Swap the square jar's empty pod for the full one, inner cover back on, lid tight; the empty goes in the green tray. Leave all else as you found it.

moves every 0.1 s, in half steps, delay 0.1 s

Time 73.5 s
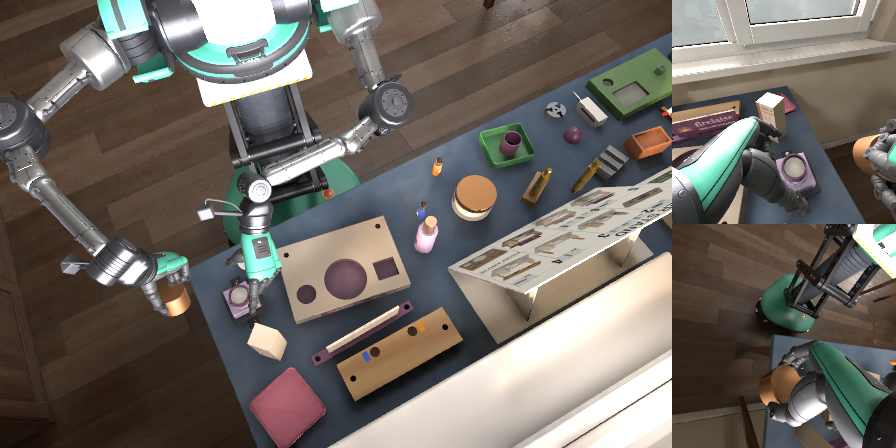C566 R406729313507589454510545589051t516513624i524579625m506580626r490543556l478541551e348669372 L440735319455585473450500586071t515512623i515396624m507456574r490460566l479461559e517705406

hold
L499500502500498500500t500498501i500501500
L499506512500492500500t500489501i500506501
L497514524500482500500t500484501i500511501
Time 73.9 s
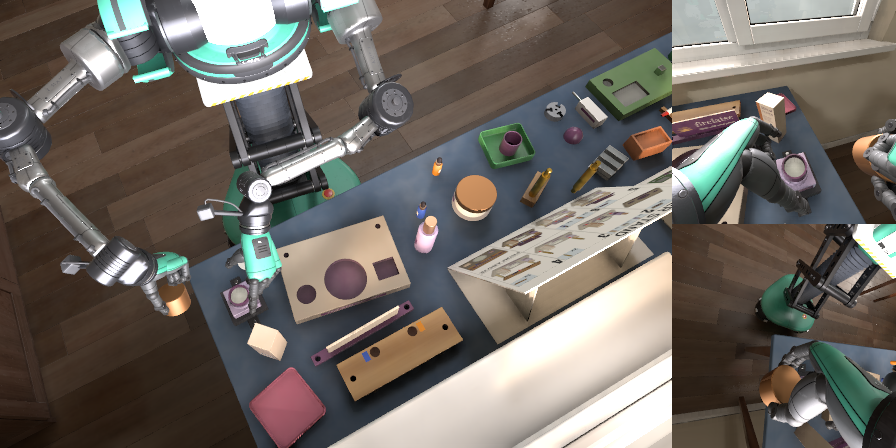C566 R406729313507589454510545589051t514513624i524579625m506581626r490543556l478541551e348669372 L440735319455585473449500586070t515512623i515397625m507456574r490460566l479461559e517705406

L495524538500472500500t500488501i500509500e488518505
Rt502519497 L492530548500466500500t500492501e482522505
L493534552500462500500t500498499i500507491e473528507
L493536552500460500500t500500497i500509485e467530507
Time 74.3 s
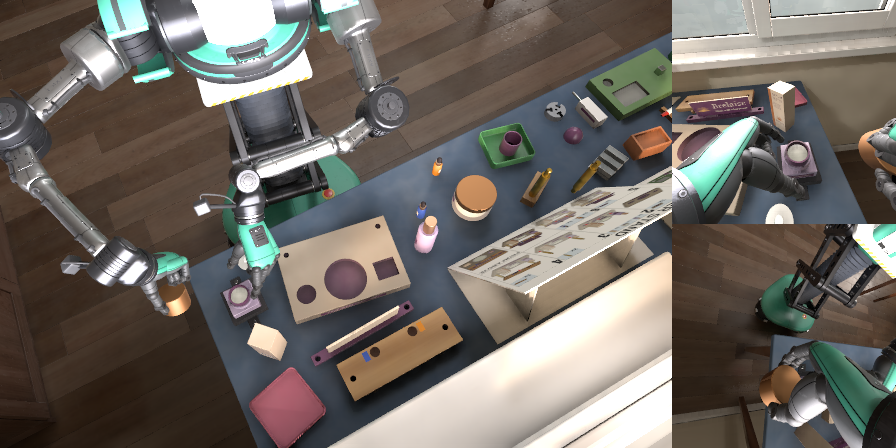C566 R406729313507589454510545589051t514513624i524579625m506581626r490543556l478541551e348669372 L440738324459585467437500578049t515497627i515410626m507456574r490460566l479461559e515708407

L493536552502460501500t500496494i501510483e460530507
L493536552502460501500t500491487i501509489e458528509
L492534550500460500500t500489484i501510496e456526508
L492532548501464498500t500491487i501509499
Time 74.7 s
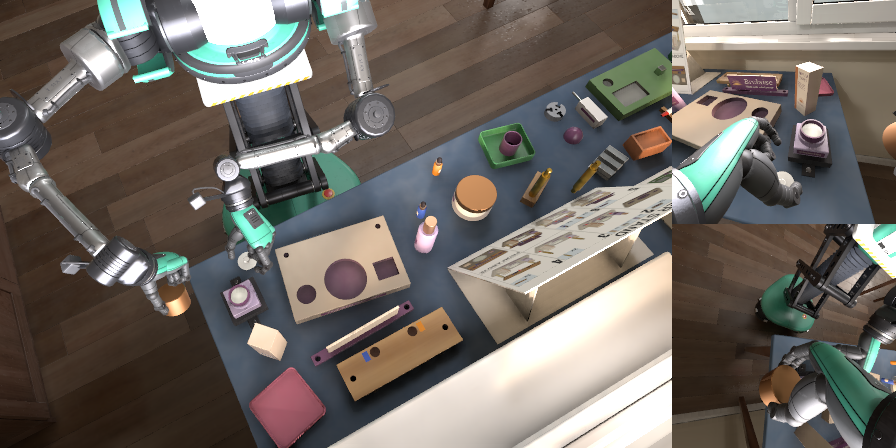C566 R406728313507589454510545589051t515513624i524579625m506580626r490543556l478541551e348669372 L439747336471585456416499554036t516491620i516423608m507456574r490460566l479461559e507715409

L493526538502472499500t501490493i501505500
L495516526500480500500t501491498i500503500e479504500
L498508514500490500500t500500499i500503499
Lt500499499i501505498m500500498r500500498l500499498
